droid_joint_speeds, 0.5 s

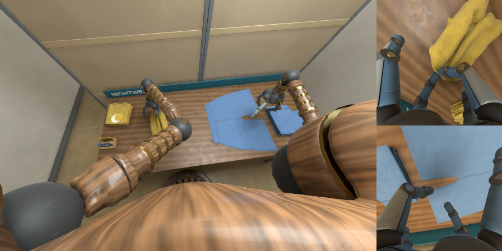R joints 88 53 -83 90 52 -96 -33, 547 -658 188, 0 0 -100, 87 49 0, 45, tips 0 -33 179, 146 0 157, 0 32 179, -146 0 158. L joints -52 53 89 77 -55 -86 -28, 699 142 98, -6 0 -100, -100 1 6, 0, tips 0 13 174, 116 0 177, 3 -7 172, -116 0 177. Torso joints 545. Base. Camera 99 -16 969, 44 -7 -89, -16 -99 0

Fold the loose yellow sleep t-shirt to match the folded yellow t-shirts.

[0.00, 0.00, 0.00, 0.00, 0.00, 0.00, 0.00, 0.76, 0.000, 0.000, 0.000, 0.000, 0.000, 0.000, 0.000, 0.000, 0.000, 0.000, 0.000, 0.000, 0.17, 0.02, -0.05, -0.30, -0.08, 0.09, 0.12, 1.00, 0.000, 0.000, 0.000, 0.000, 0.000, 0.000, 0.000, 0.000, 0.000, 0.000, 0.000, 0.000, 0.001, 0.000, 0.000, 0.000]
